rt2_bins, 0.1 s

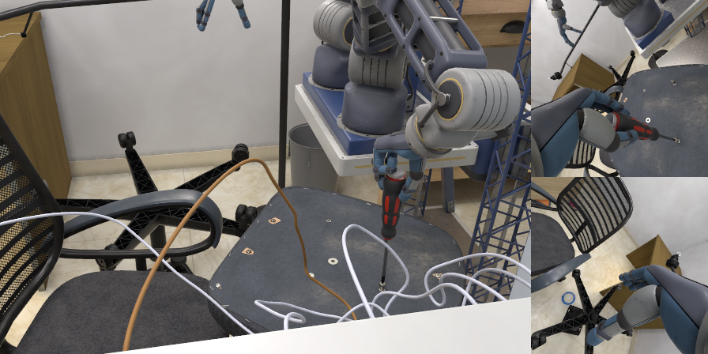R 521 8 951, 0 0 -100, 100 0 0, 81, tips 13 -10 103, 18 89 104, 3 90 105, -11 90 102. L 336 579 860, 2 -4 -100, -32 95 -5, 21, tips 12 -20 104, 19 -52 105, 5 -55 105, -8 -36 47. Camera 651 1224 1289, -16 -84 -51, -98 18 1

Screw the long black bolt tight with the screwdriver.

0 128 128 128 128 128 128 0 128 128 128 128 128 128 128 128 128 128 128 128 129 129 128 128 128 171 236 128 128 128 128 128 128 128 128 128 128 128 128
